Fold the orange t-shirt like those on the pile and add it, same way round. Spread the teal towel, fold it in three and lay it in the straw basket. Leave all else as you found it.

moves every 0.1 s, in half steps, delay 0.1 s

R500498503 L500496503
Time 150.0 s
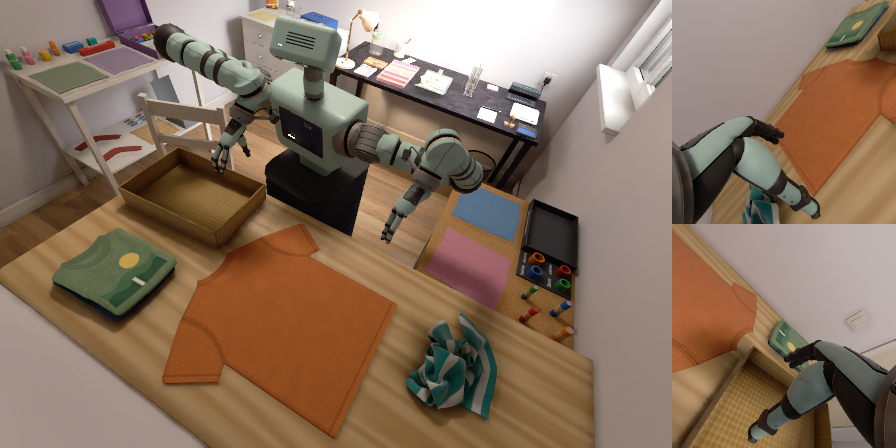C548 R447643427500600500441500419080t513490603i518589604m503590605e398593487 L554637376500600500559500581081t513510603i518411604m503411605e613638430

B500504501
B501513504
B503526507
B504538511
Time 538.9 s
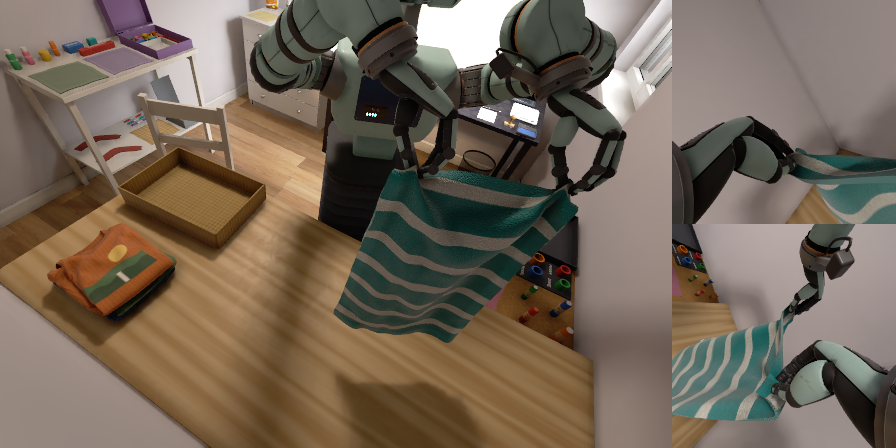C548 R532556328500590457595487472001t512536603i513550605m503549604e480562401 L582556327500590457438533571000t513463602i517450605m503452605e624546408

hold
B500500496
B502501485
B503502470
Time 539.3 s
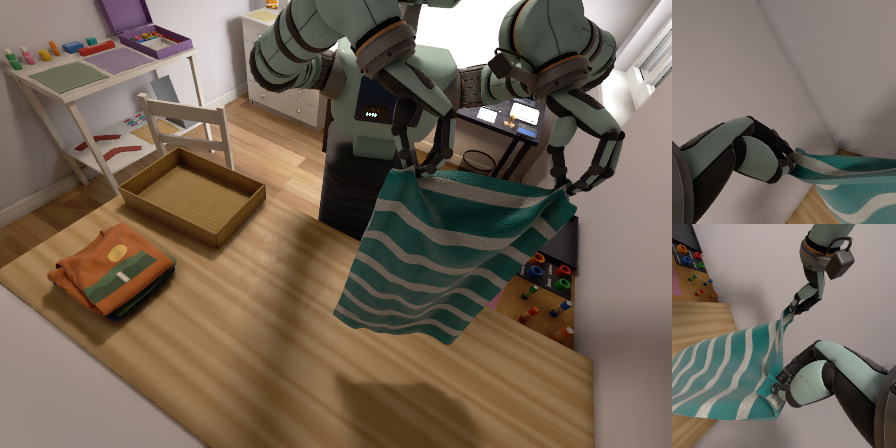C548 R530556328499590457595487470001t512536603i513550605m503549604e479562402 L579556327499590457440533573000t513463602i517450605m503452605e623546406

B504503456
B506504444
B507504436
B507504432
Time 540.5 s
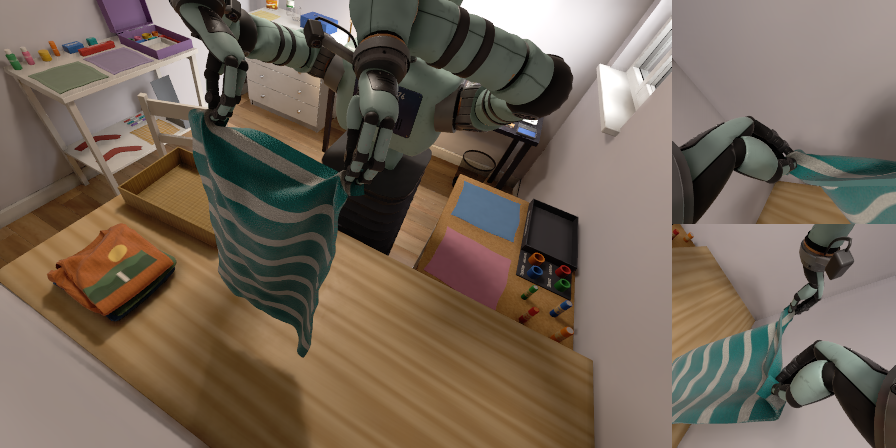C548 R468556346480591462572487432001t512535603i514549605m503549604e456562434 L512556322480591462478533592000t513463603i517450605m503452604e587546375

hold
hold
hold
hold
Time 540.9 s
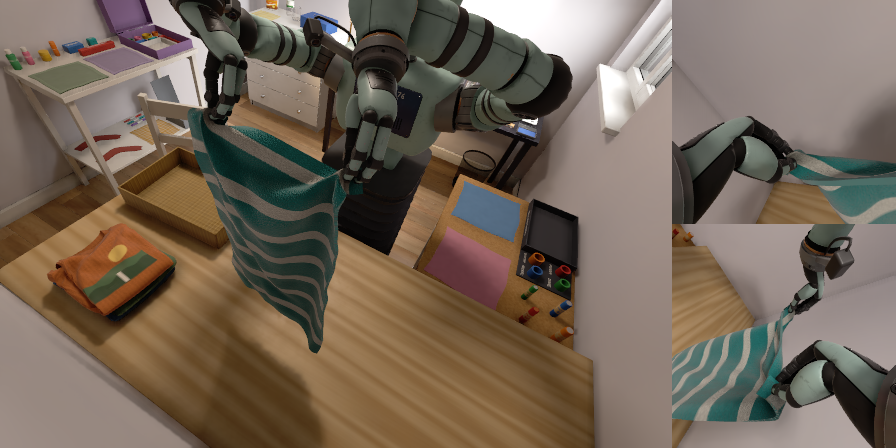C548 R469556346480590462572487432001t512535603i514549605m503549604e456562434 L512556323480590462478533592000t513463603i517450605m503452604e587546375

hold
hold
hold
hold
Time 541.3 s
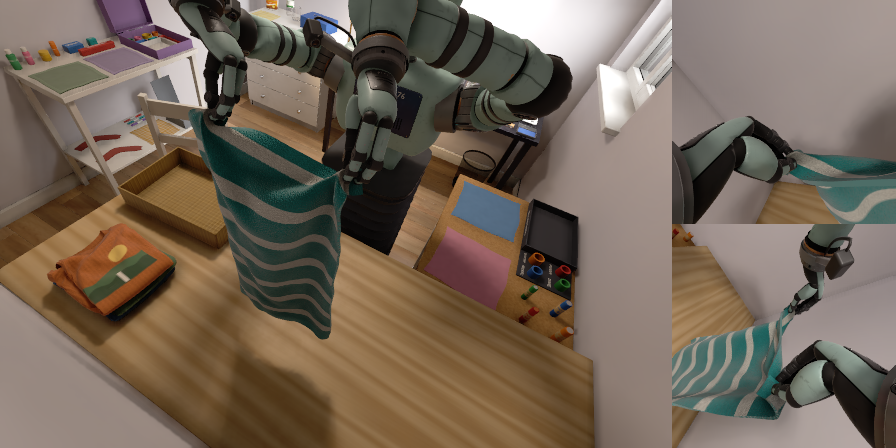C548 R469556346480590462572487432001t512535603i514549605m503549604e456562434 L512556322480591462478533592000t513463603i517450605m503452604e587546375

hold
R501498502 L501498502
R496502495497502502500 L496502495497500502500
R491506489492504506500 L491506489492502506500
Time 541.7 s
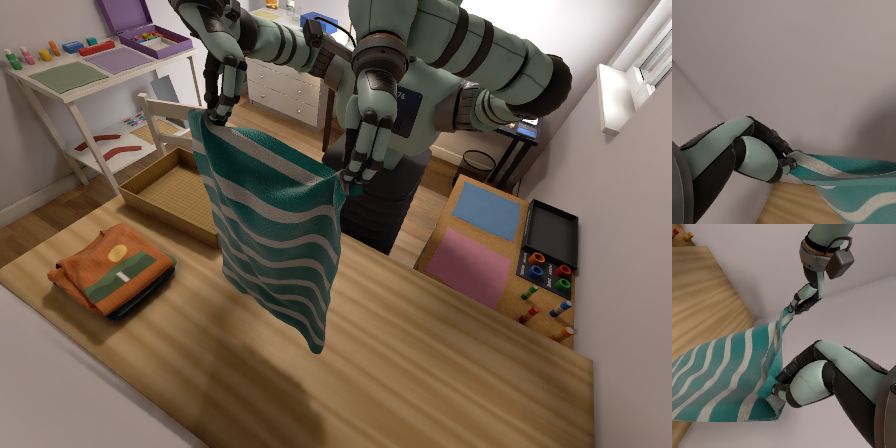C548 R468556345480590462572487432001t512535603i514549605m503549604e456562434 L512556322480590462478533592000t513463603i517450605m503452604e586546375

R487512480487506510500 L486512478489504509500
R482516474484508512500 L481516472487504513500
R479518470483508514500 L479518470485504514500
R481516469483508514500 L479518470484504512500
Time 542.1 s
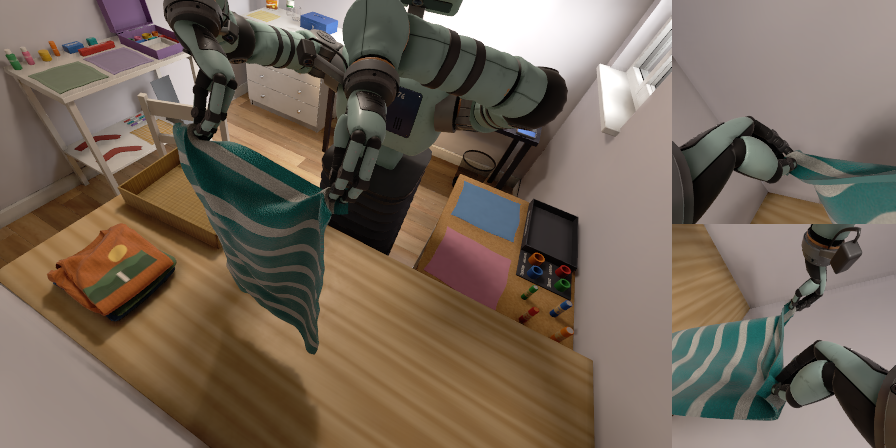C548 R464560339469583454569486429001t512535603i514549605m503549604e454566434 L507560315471584454477540589000t513463602i517450605m503452604e586551372

R479518470485508514500 L479518470484504512500
R479518470484508515500 L479516470485504514500
R479518470483508514500i503483493 L481516469485504514500
R479516470483508514500 L481518469484504512500i500517493
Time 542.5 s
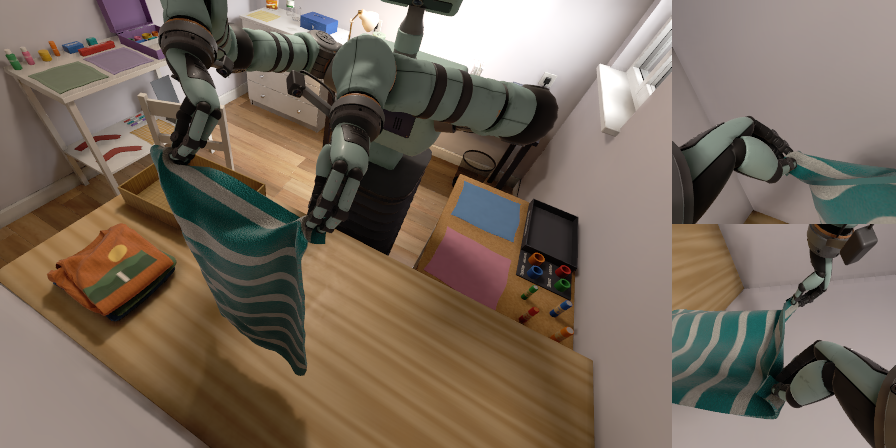C548 R458565331458573446566484427001t512535603i514549605m503549604e453571433 L502564307462575446475548584000t513463602i517450605m503452604e585557369

R479516470483510514500 L479518470483504514500
R479518470483510514500m500495498 L478520469484504515500t502480490
R481518469483508514500 L480518468485504514500
R480518468483508514500 L479518470484504512500
